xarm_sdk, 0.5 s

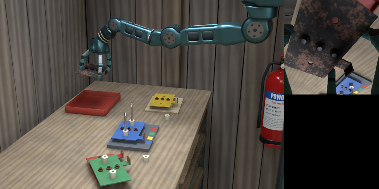R 780 -80 1038, 15 0 -99, -99 -2 -15, 124, tips 0 -79 152, 57 33 153, -56 33 153. Base. Camera 90 1547 1555, 26 -90 -34, -96 -28 0
arm.set_servo_cartesian([780.2, -80.2, 1038.2, -171.3, 0.1, -89.1])
arm.set_gripper_position(711)
arm.move_thumb(0.0, -79.1, 151.9)
arm.move_index(57.3, 33.1, 153.4)
arm.move_middle(-56.4, 32.5, 153.1)
base.move(0.0, 0.0, 0.0)

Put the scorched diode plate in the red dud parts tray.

arm.set_servo_cartesian([779.6, -80.6, 1007.8, -171.2, 0.1, -89.1])
arm.set_gripper_position(625)
arm.move_thumb(0.0, -66.9, 154.3)
arm.move_index(49.8, 28.5, 154.2)
arm.move_middle(-47.6, 27.8, 153.8)
